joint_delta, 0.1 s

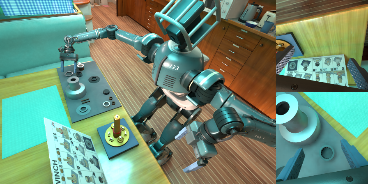R joints 93 74 -105 61 -48 70 -79, 504 -513 118, 33 48 -81, 82 -57 0, 75. L joints 92 100 -66 131 107 -90 4, 317 358 253, 29 -18 -94, 50 86 -1, 110. Torso joints 279. Base. Camera 630 449 772, -45 -57 -68, -83 55 9

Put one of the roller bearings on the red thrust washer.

R445478501452534474451500 L500501500500500500499500 B500500500
